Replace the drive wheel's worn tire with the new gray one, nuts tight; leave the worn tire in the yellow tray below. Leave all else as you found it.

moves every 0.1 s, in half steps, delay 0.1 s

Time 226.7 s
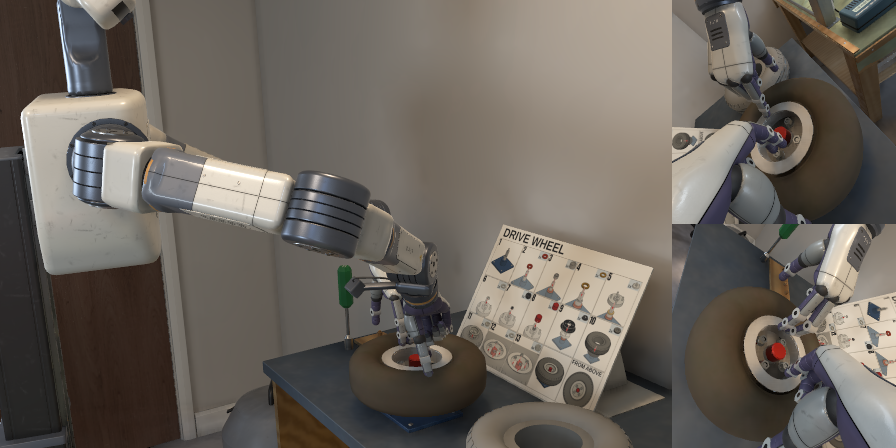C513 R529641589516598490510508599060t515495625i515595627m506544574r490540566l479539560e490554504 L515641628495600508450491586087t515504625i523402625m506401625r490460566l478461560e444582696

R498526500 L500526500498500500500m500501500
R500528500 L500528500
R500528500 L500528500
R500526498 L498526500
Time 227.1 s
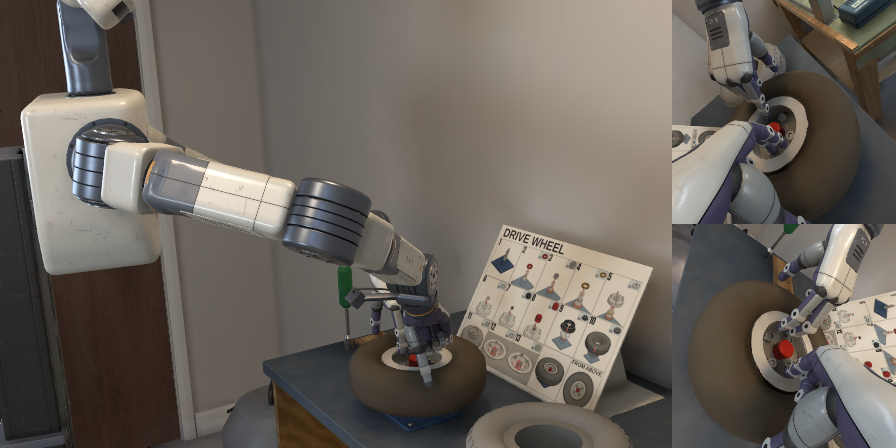C513 R529646590516598490510508599060t515495625i515596627m506544574r490540566l479539560e490557506 L515646628495600507450492586088t515505624i524402625m506402625r490460566l478461560e443585695

R503518495 L500518502
R506510493 L496510507
R507504489i500502499e500494498 L496504509
R508502485i500502498 L493502511e498494510
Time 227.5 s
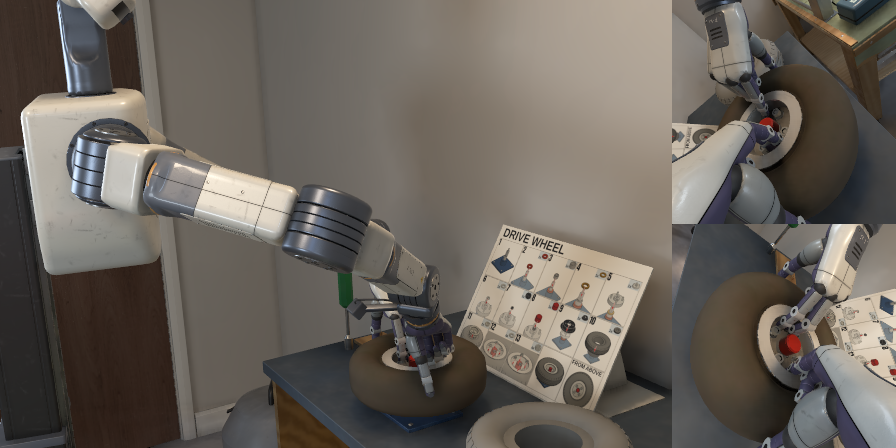C513 R529650589516598490510508599061t515495625i515597626m506544574r490540566l479539560e490558506 L514650629496600507450492586088t515505624i524402625m506401625r490460566l478461560e442586695

R508502484i500501498 L496502507
R508502484i499500498 L496502507
R507502487i499499498
Li499504501m500503500
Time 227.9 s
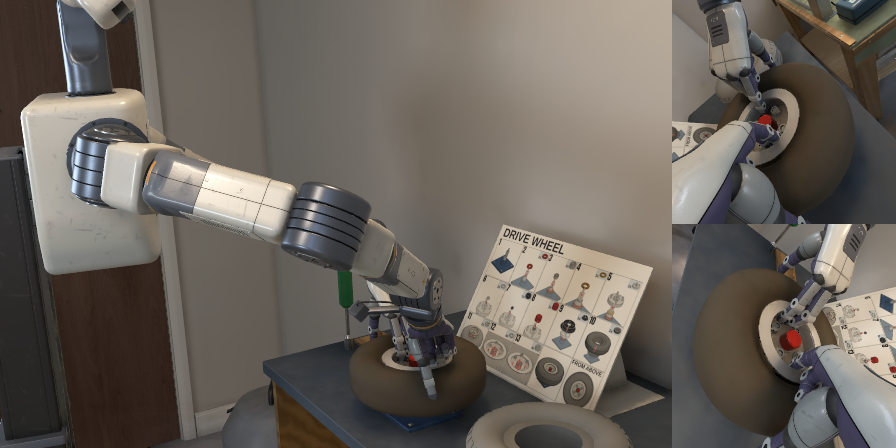C513 R530650587516598490509508599064t515495625i516603623m506544574r490540566l479539560e490558505 L514650630496600507450492586091t515505624i524399625m506400625r490460566l478461560e442585696

Ri498494501 Li499505501
Ri497493502 Li500506501
Ri497491502 Lm500504501
Ri497490502 Li500506501
